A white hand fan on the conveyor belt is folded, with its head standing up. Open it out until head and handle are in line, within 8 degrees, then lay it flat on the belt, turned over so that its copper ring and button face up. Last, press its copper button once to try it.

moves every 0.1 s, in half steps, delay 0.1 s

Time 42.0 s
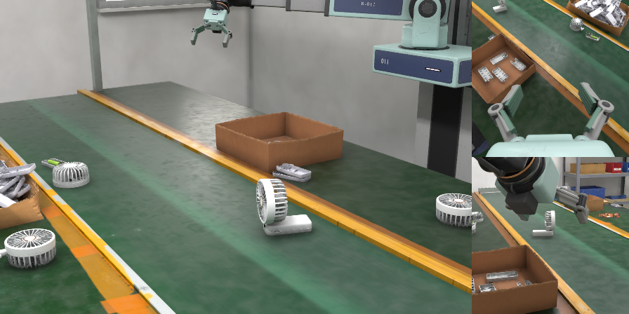C518 R480567766478565427403494523096e516531801

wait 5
R507502480504496504473
R516504453508494510500
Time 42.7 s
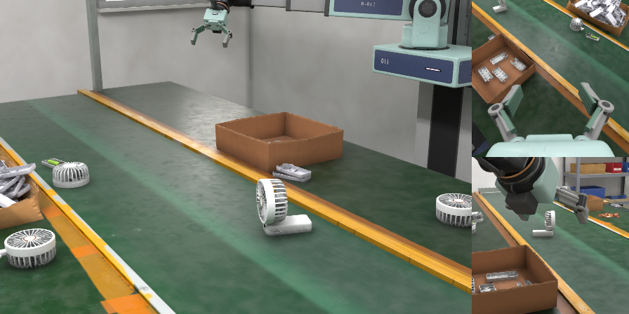C518 R480567766478565427403494523096e516531801

R529506417513488518500
R538508391517484521500
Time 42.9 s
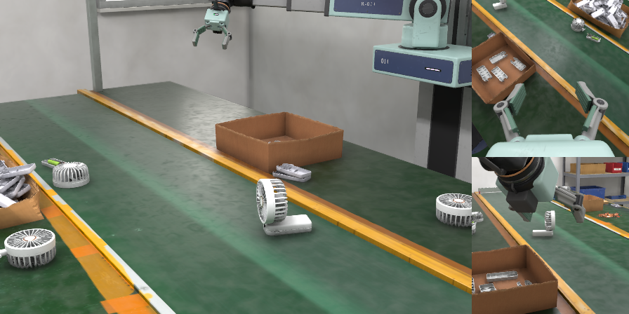C518 R481567761478566428403491521078e517531799

R544510376519482523500
R546510372519482523500
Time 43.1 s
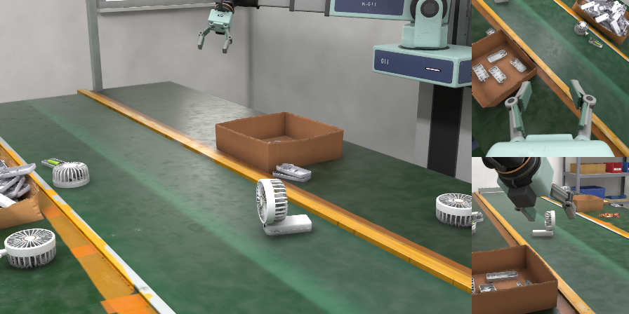C518 R485568749477569431403481514069e523531785

R547512370519482523500
R547512370519482521500
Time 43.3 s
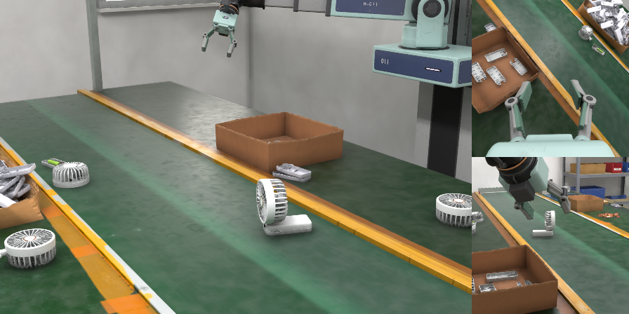C518 R488569741476570433403476509069e526531780

R547512370519480521500
R548512372519480521500
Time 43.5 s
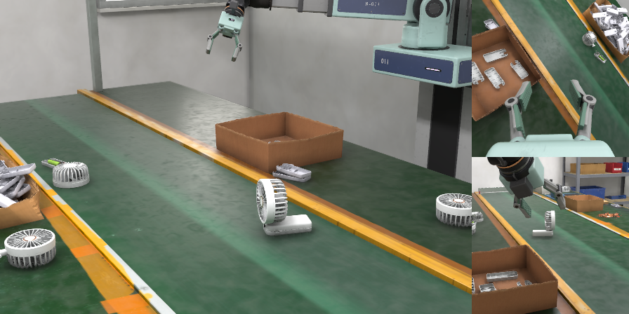C518 R492570730475573436405470503069e530531769

R548512372517480519500
R548514372517482519500
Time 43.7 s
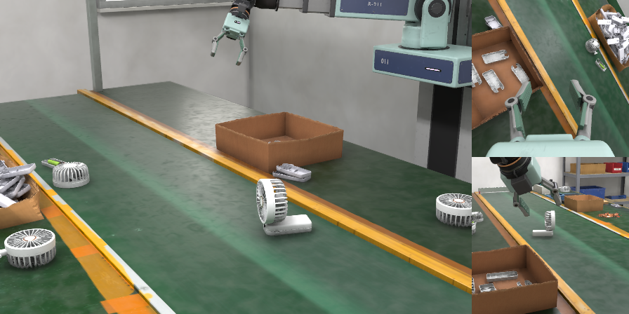C518 R497572716474575439407463493069e537531754

R547514370517482517500
R547516370519480517500
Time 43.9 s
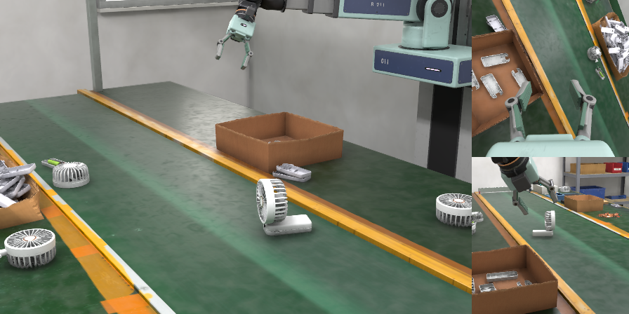C518 R500572708473576441409459488069e539531749

R547516370519480517500
R548516372519480517500
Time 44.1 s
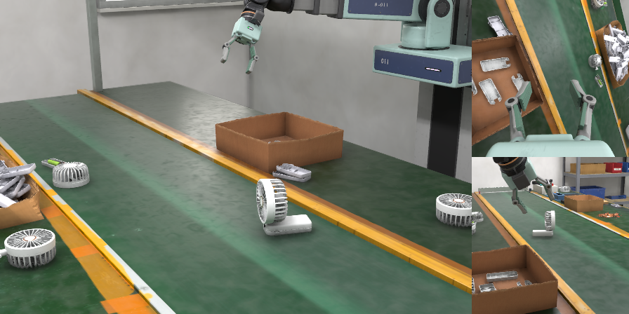C518 R504574697473578444412456481069e543531739

R550516372517480517500
R550518372517480515500
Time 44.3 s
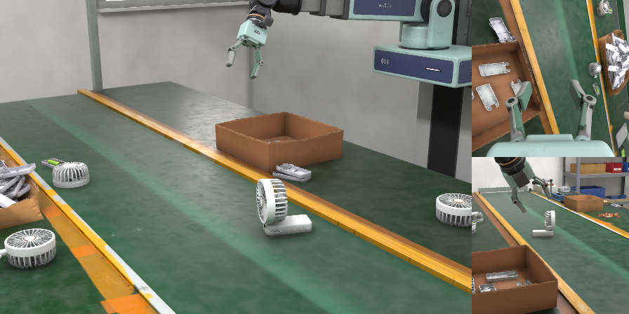C518 R508575686472580447416452473069e546531728

R550518372517480515500
R548520372519480515500
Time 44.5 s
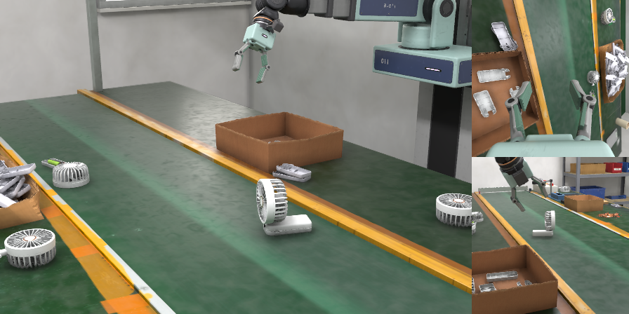C518 R512577676471581449420450466069e550532718

R548520372519480515500
R548520372519478515500
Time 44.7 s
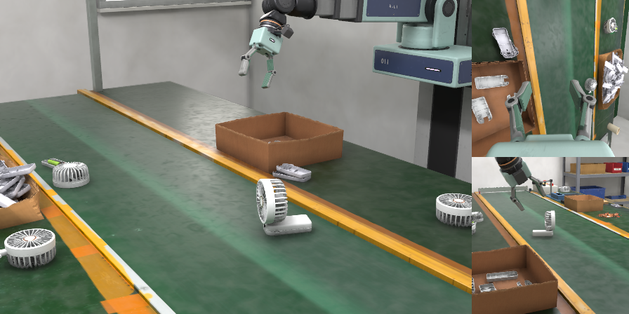C518 R516578665470582452425449459069e554533708

R547520370518478513500
R548520372520478513500
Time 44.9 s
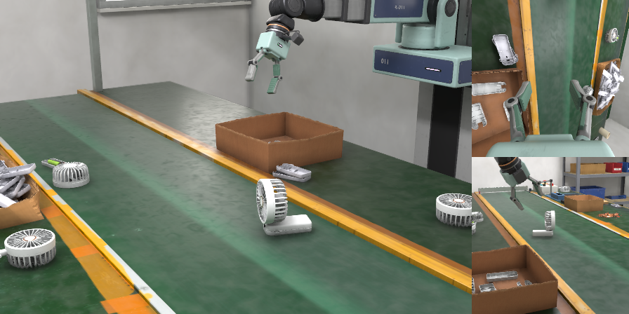C518 R521581651469584455431448449069e559534692

R547522370520478513500
R548522372520476513500
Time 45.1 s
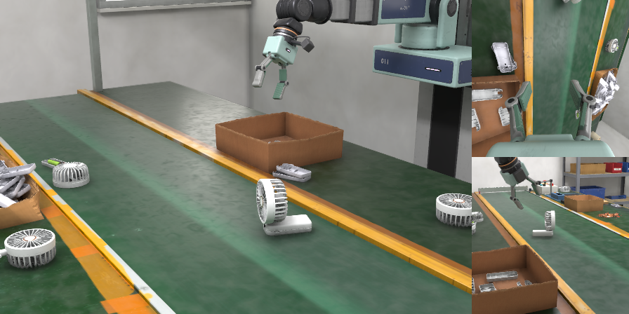C518 R525582641469586459437449442069e562535681

R546524372520476513500
R546524372520476513500
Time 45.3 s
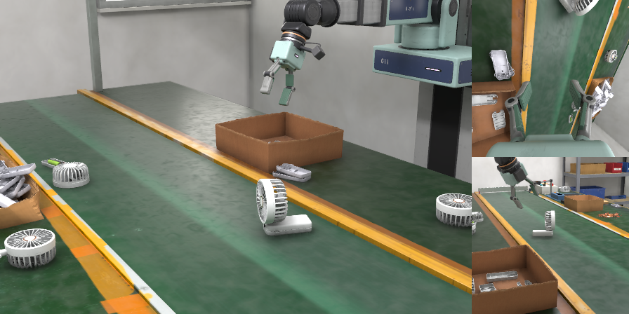C518 R528584632468586461441450437069e563535675

R546526372522474511500
R548528372522474511500
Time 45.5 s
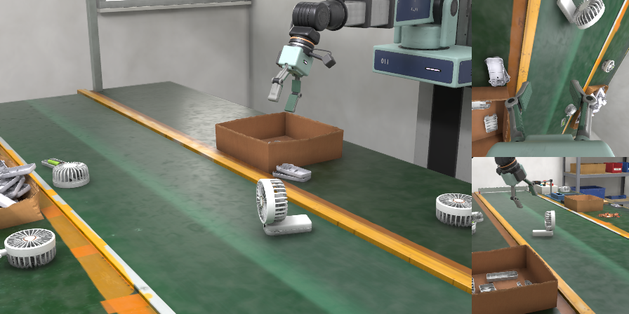C518 R532586622467587464448452430069e566536664

R546528372524472511500
R546530372524472511500
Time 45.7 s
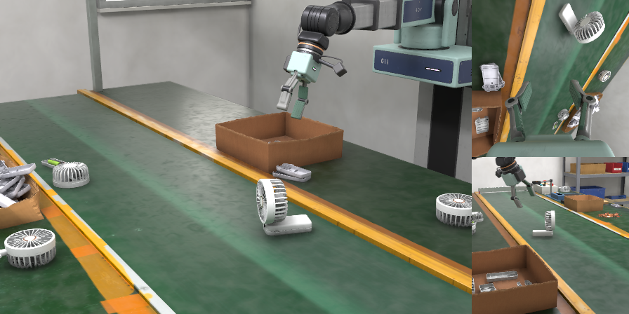C518 R537589608467589469457456421069e570538647

R544532372526470511500
R544536374526468511500
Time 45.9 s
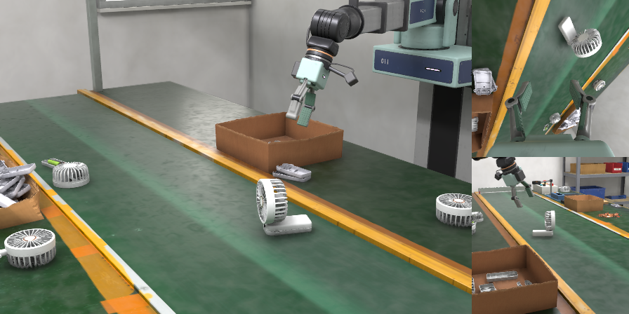C518 R541591598466590473466461414069e573540634

R540536379528466511500
R538538385530466511500
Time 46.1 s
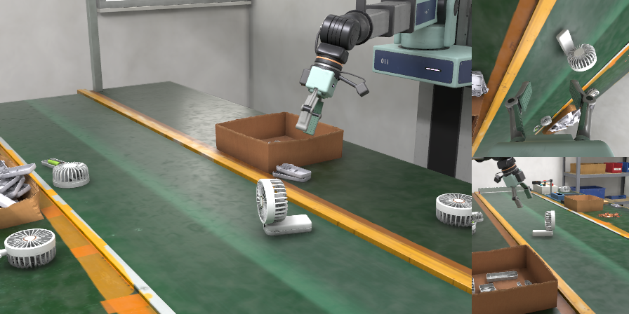C518 R543594590466591476473466410069e574541628

R532538393530464509500
R529538403530464509500
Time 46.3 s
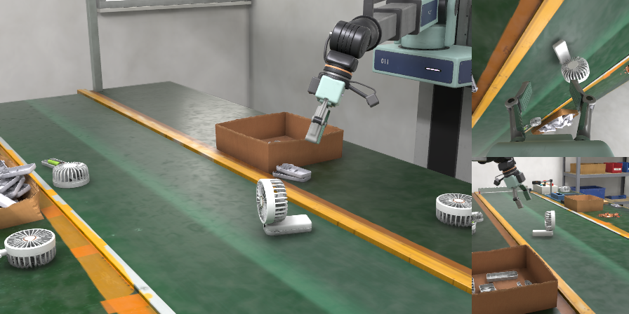C518 R546597580465592481483474405069e577543616

R523540417530464507500
R518540429530464507500
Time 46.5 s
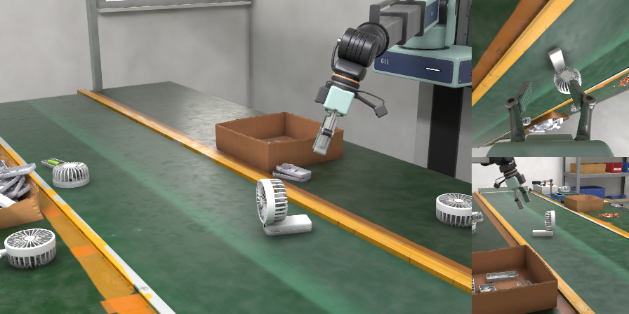C518 R549600572465592485494482402069e579546605

R510540446530464505500
R503538458530466505500
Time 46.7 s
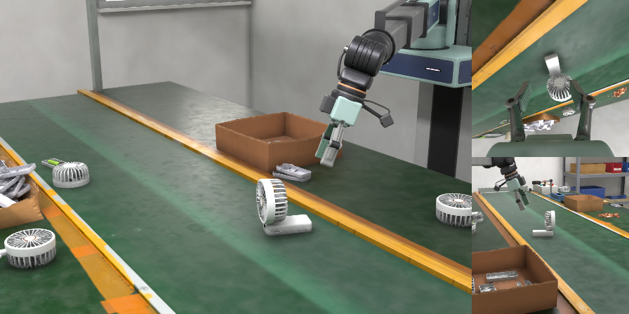C518 R550605565464593491507493401069e581550593

R499532474526470503500
R496526486522476501500
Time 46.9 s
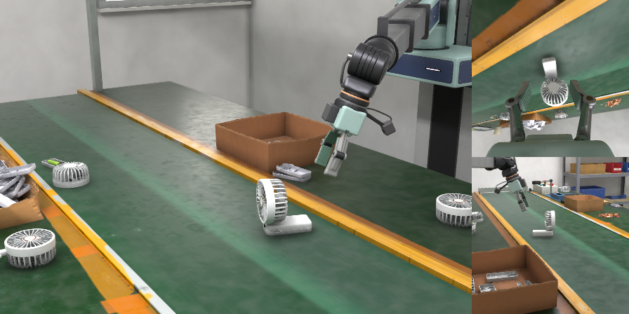C518 R550608562464593495517502401069e581553588

hold
hold
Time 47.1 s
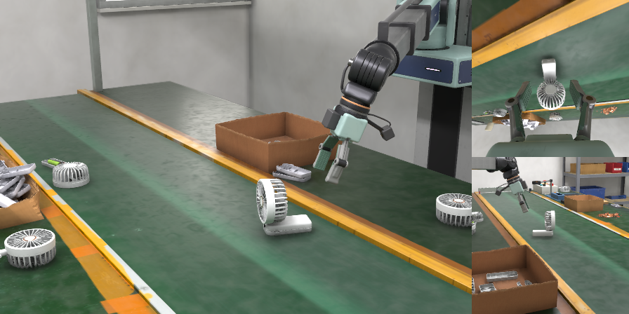C518 R550609561464593498522506403069e580554586

R500502500
hold
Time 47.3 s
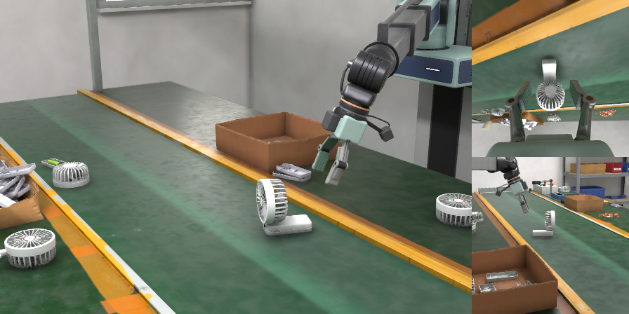C518 R550609561464593498523507403069e580554585

hold
hold
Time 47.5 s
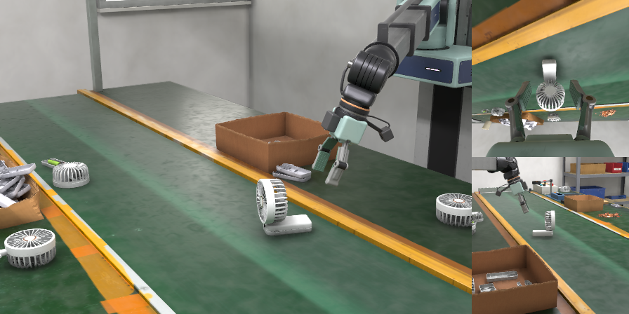C518 R550610561464593498523507403069e580555585

hold
hold
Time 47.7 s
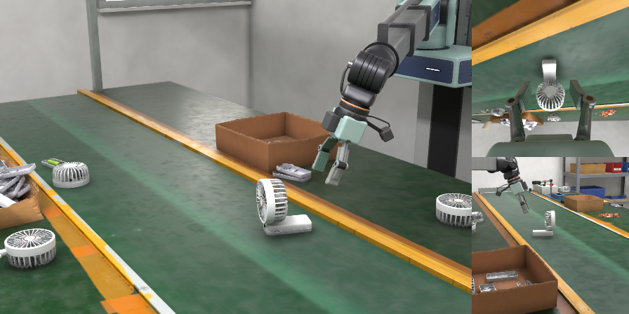C518 R550610561464593498523507403069e580555585

hold
hold
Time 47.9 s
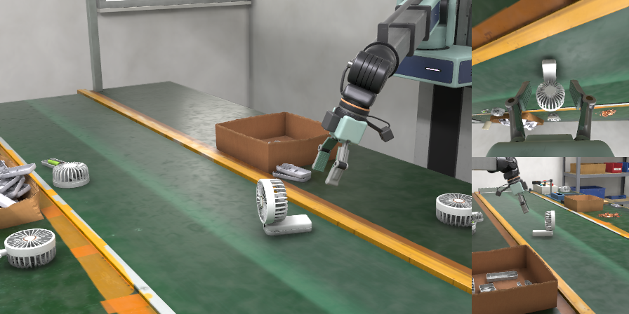C518 R550610561464593498523507403069e580555585

hold
R492512500
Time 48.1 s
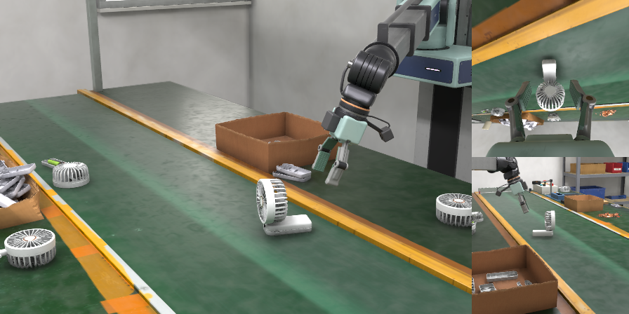C518 R550610561464593498523507403069e580555585

R482528501502500500500
R470552501
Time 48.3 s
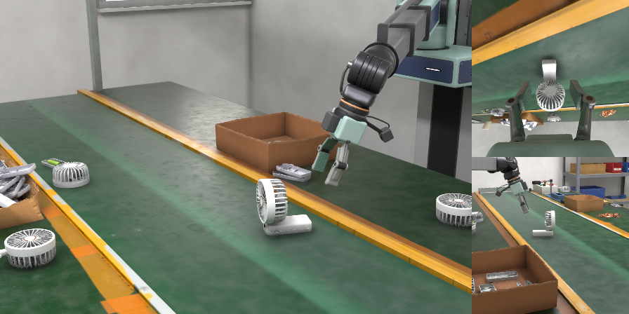C518 R549611561464593498523507403069e579556585

R462570501502502502500
R460580501502502502500
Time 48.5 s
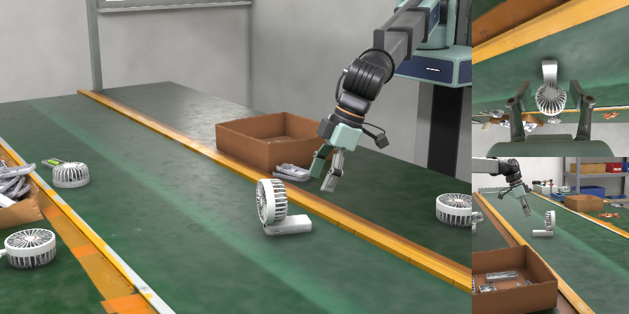C518 R546616562464593499523508403069e576561585

R462582501
R468574501
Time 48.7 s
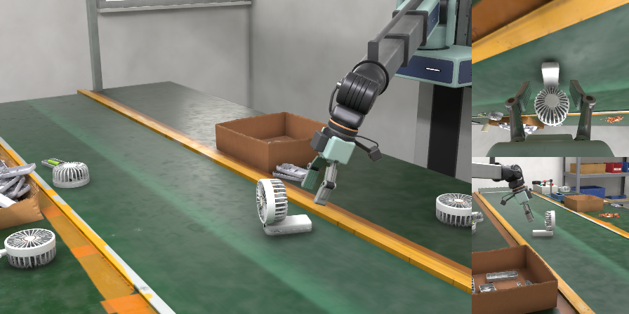C518 R543623562463593500522509403069e574567584

R474564501
R480550501
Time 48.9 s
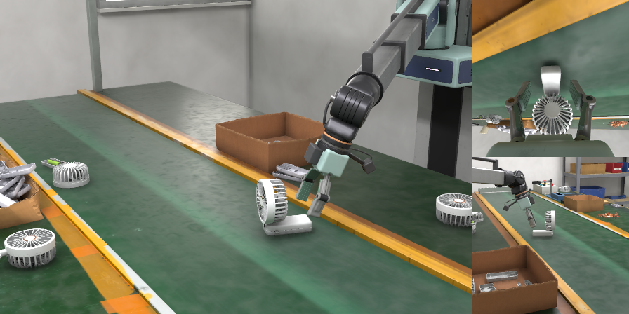C518 R541628562463593500522509403069e572570584

R482542501
R486532500
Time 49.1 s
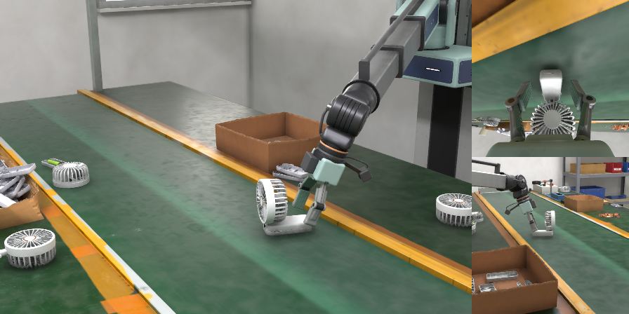C518 R539632562463593500522509403069e571574584

R490524500
hold
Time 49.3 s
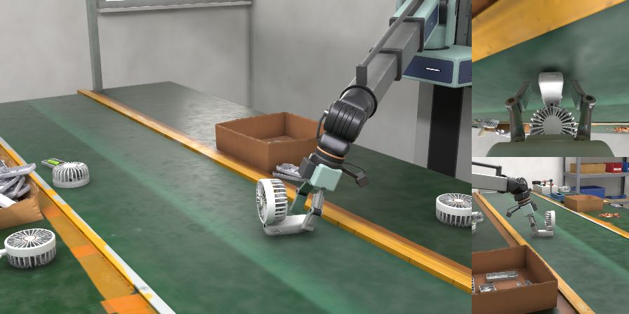C518 R538635562463593500522509403069e569577584

R498506500
hold
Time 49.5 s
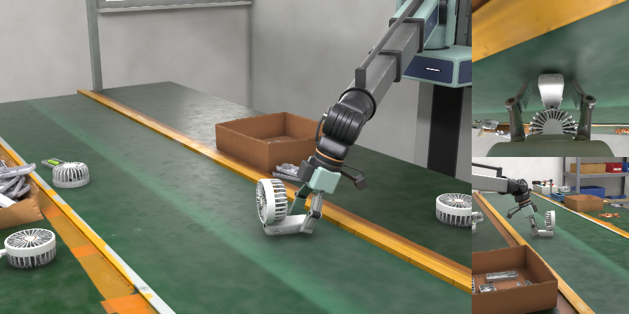C518 R537636562463593500522509403069e569578584

R500500500500500500460
R500500500500500500460
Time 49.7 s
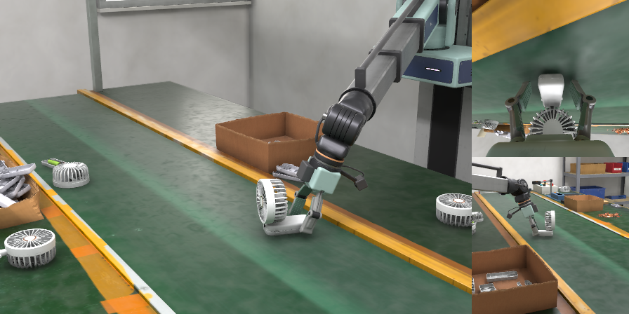C518 R537636562463593500522509403069e569579584

R500500500500500500460
hold
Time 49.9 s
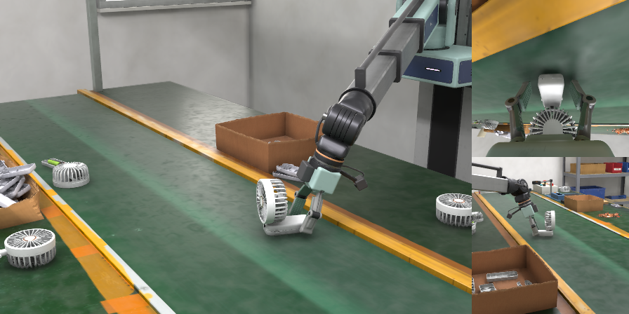C518 R537636562463593500522509403065e569579584

R500500500500500500460
R500502500500500500490
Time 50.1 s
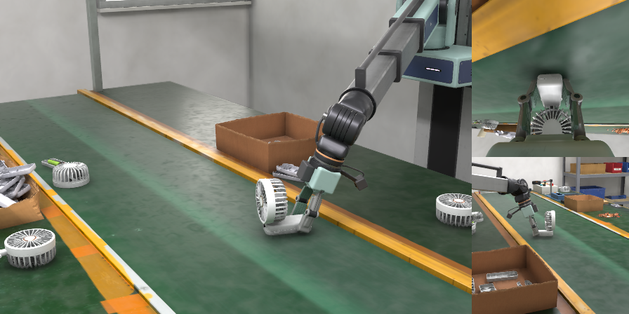C518 R537636562463593500522509403041e569578584

R500502500500500500490
R500502500500500500490
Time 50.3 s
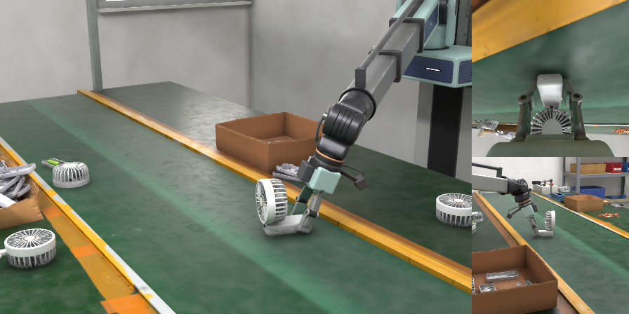C518 R537636562463593500522509403041e569578584

hold
hold
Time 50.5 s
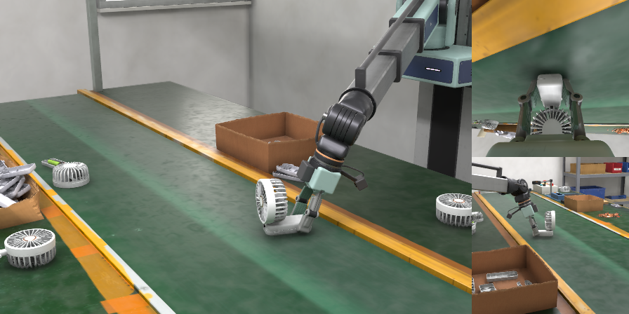C518 R537636562463593500522509403041e569579584

hold
hold
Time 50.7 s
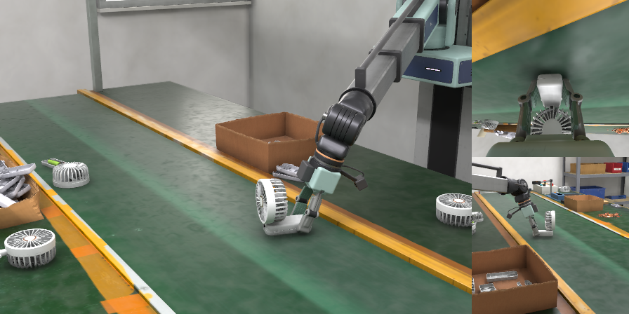C518 R537636562463593500522509403041e569579584

hold
hold
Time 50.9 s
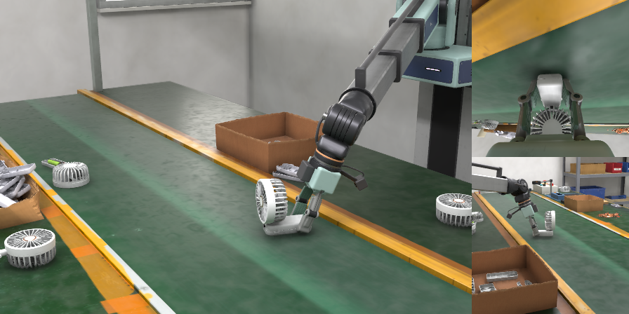C518 R537636562463593500522509403041e569579584

hold
hold
